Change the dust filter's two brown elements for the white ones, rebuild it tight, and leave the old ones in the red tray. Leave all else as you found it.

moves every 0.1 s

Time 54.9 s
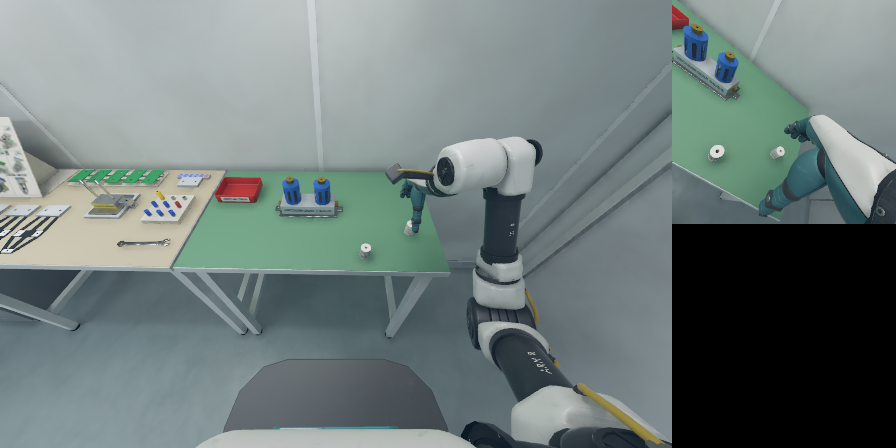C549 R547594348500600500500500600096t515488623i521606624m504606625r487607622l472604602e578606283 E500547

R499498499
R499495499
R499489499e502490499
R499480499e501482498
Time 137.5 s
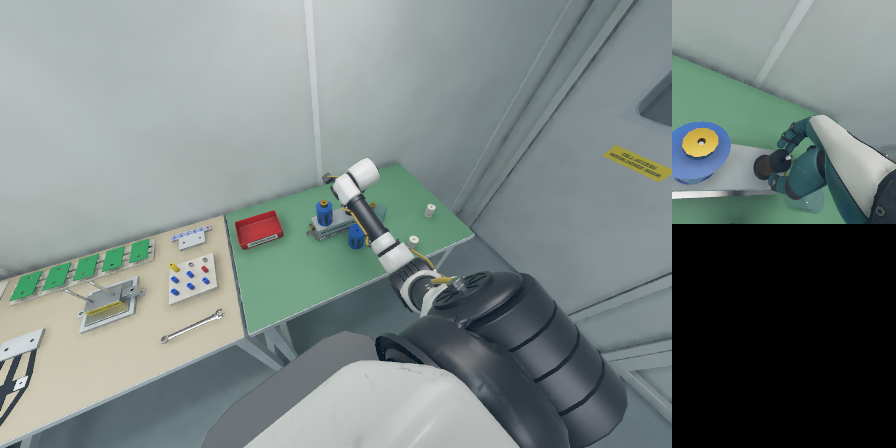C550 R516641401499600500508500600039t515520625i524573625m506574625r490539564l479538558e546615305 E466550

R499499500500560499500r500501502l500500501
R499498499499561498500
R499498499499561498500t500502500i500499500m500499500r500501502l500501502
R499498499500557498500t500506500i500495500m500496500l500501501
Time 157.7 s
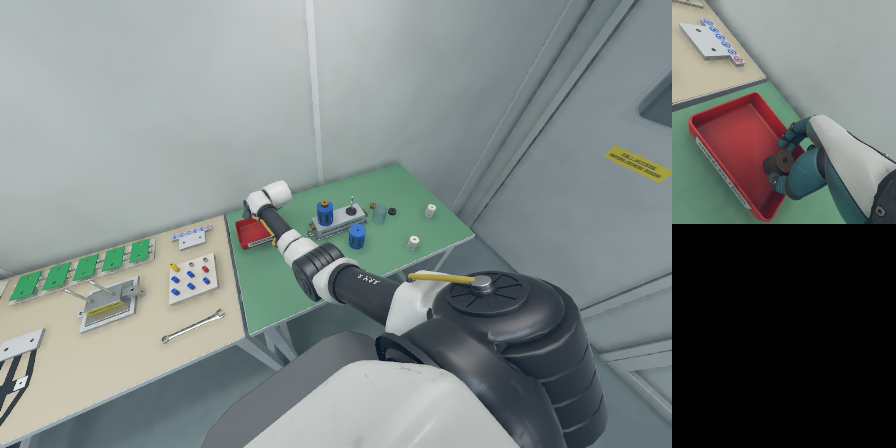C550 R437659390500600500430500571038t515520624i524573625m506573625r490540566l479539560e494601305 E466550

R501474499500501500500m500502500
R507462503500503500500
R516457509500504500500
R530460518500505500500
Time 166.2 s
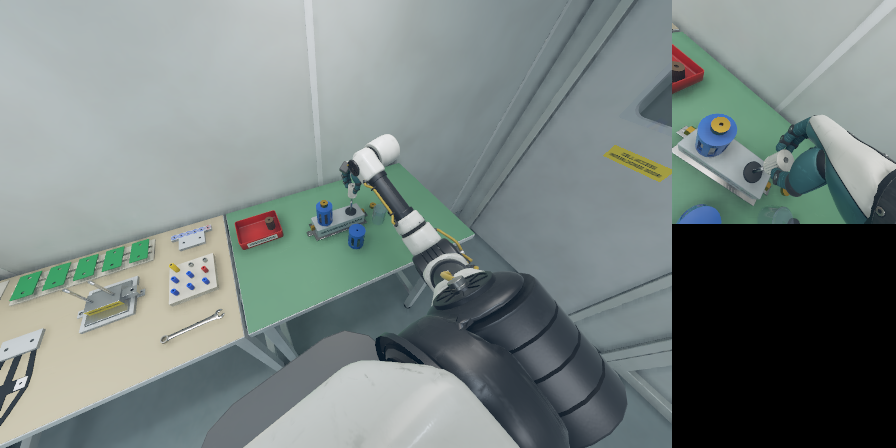C550 R515627400500600501451499587024t515528624i523566625m506568625r490543556l478542551e560607311 E466550

R499515499
R500521499
R500526499
R500526499
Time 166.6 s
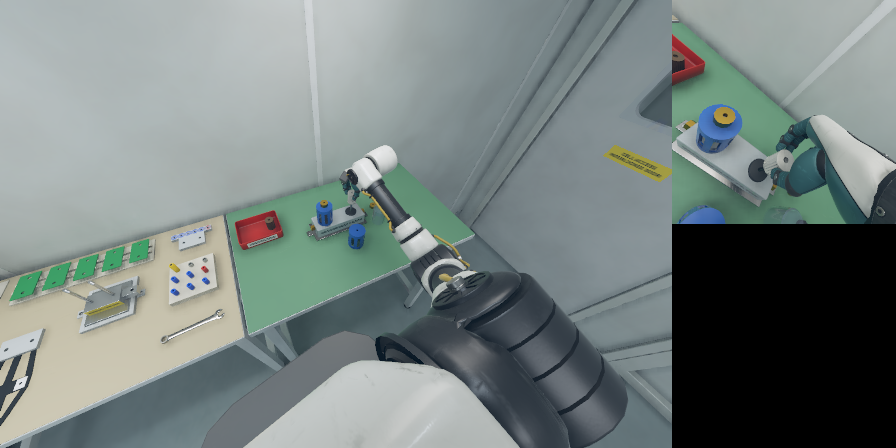C550 R516635400500600501451499587024t515528624i523566625m506568625r490543556l478542551e559609309 E466550

R499525498
R499522498t499509498
R500516499
R500510499t499507498i500499499m500495498
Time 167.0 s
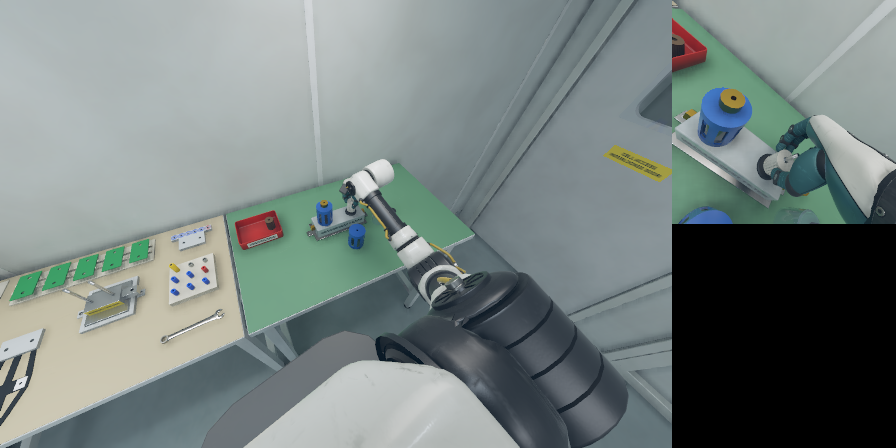C550 R516645400500600500451499587024t515528624i523566625m506568625r490543556l478542551e557612306 E466550

R499504499t500502500i500499500m500498500
Rt501499500i500501500m500501500
Rt501497500i500503500m500503500
Rt501495500i500506500m500505500
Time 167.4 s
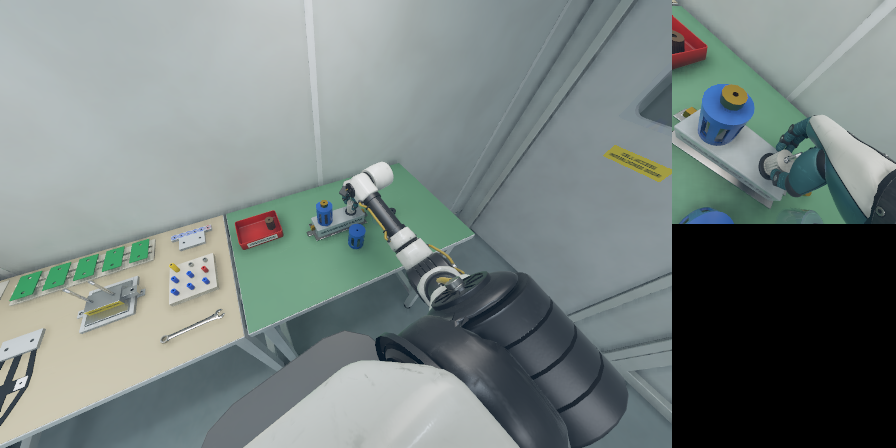C550 R515647400500600501451499587028t515526624i524567625m506570625r490543556l478542551e556612306 E466550

Rt500496500
Rt500497500m500501500r500499502l500499501
Rt500498500i500502500r500498506l501498505
Rr500499504l500499504
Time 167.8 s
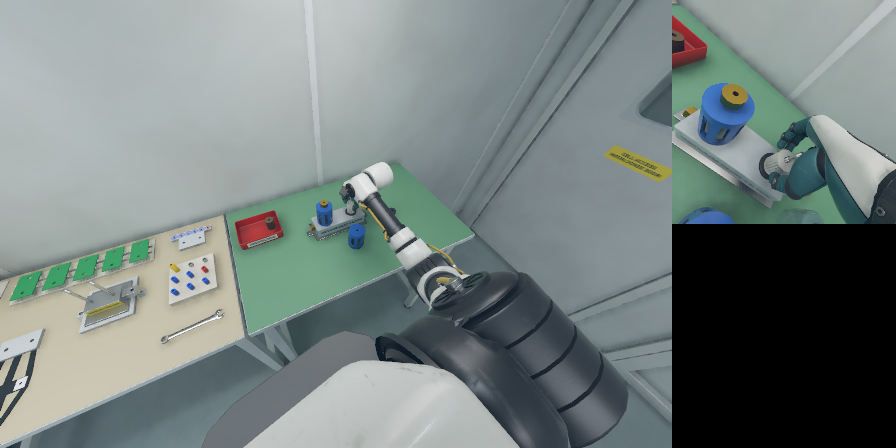C550 R515647400500600501451499587036t515522624i524572625m506573625r490542558l478540553e557612306 E466550

Rr500497504l500499503
Rr500498504l500500502
hold
Rl501500502
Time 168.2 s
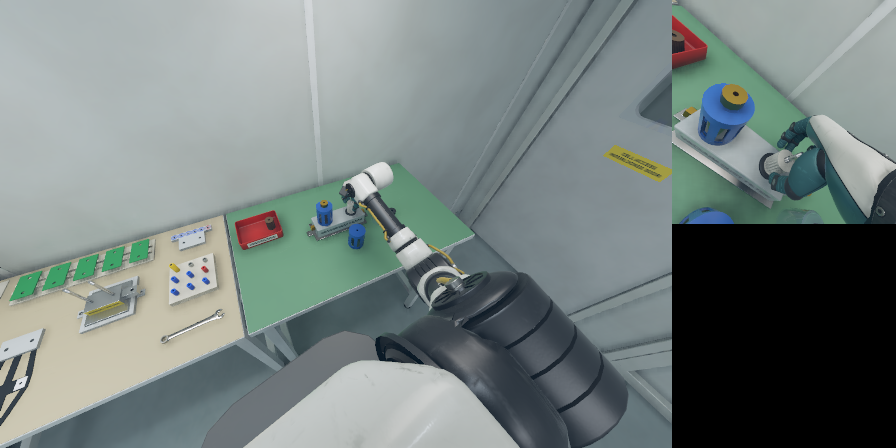C550 R515647400500600501451499587037t515521624i524573625m506573625r490539564l478540557e557612306 E466550

Rr500500502
R500491499r500501502l500500502
R500478499
R500467499499500500500t500497500i500503500m500503500
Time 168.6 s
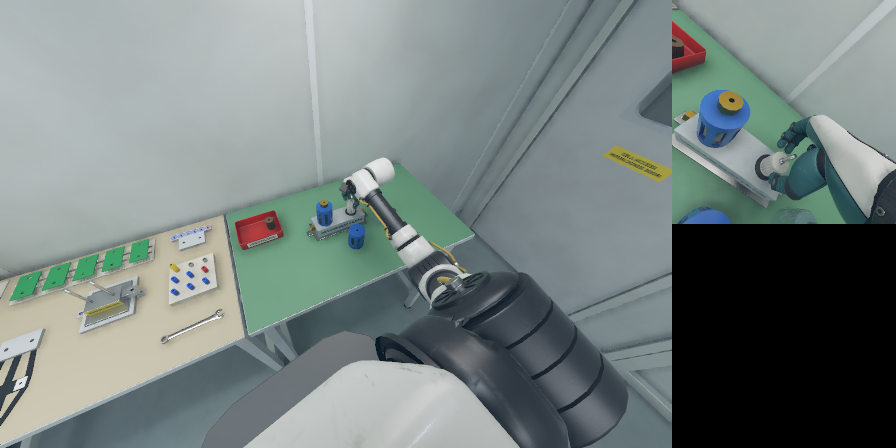C550 R516641400500600501451499587037t515521624i524573625m506573625r490540566l478540559e557611307 E466550

R499462498
R503466503t500497500m500503500l501499501
R510476512
R522491521
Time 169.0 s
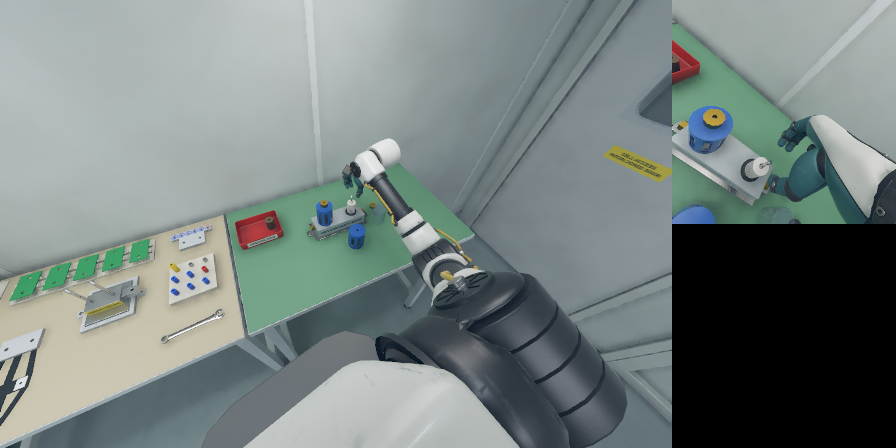C550 R518630404500600500451500587043t515518624i524576625m506576625r490540566l479539560e560607312 E466550

R534505528
R544516528
R549524521501500500500
R551529512
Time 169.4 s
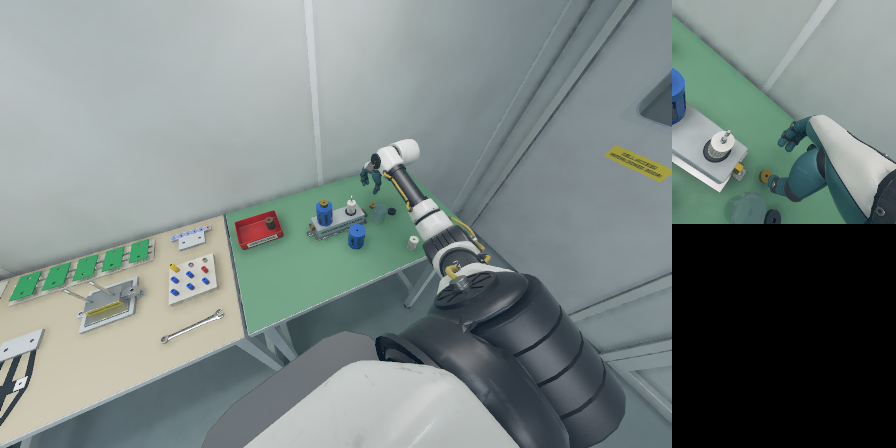C550 R537639414500600499451501587043t515518624i524576625m506576625r490540566l479539560e565600316 E466550

R551532503
R549533496
R543534490
R533531489
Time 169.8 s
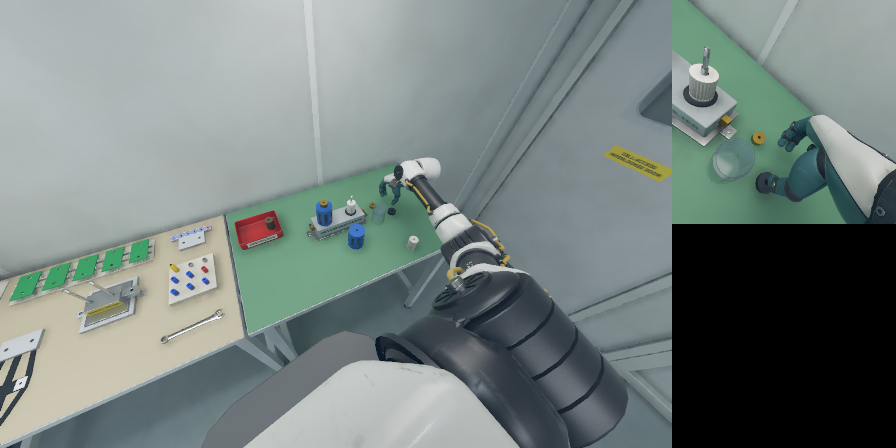C550 R556653413500600500451500587043t515518624i524576625m506576625r490540566l479539560e573597313 E466550

R520526491
R508516494
hold
hold
